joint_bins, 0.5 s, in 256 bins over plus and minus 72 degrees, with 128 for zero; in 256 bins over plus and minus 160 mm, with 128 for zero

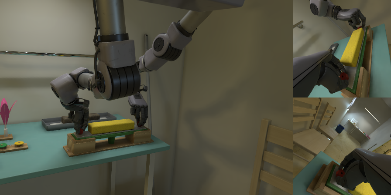R joints 36 -13 31 2 -106 -166, 418 -144 91, -6 6 -100, -100 7 6, 18, tips 15 31 124, 22 64 125, 5 64 125, -11 40 65, -27 38 58. L joints -7 -9 95 21 -58 -55, 415 135 91, 9 -1 -100, -72 69 -7, 18, tips 15 -29 124, 22 -62 125, 5 -62 125, -11 -40 65, -27 -38 58. Torso joints 631. Base. Camera -503 423 431, 82 -53 -20, -53 -85 7

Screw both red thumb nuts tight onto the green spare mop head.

95 144 193 184 141 217 5 129 135 123 127 123 126 128 123 126 128 128 125 128 128 126 160 139 94 155 68 47 3 130 118 121 127 134 125 128 134 125 128 128 125 128 128 126 128 128 128 128
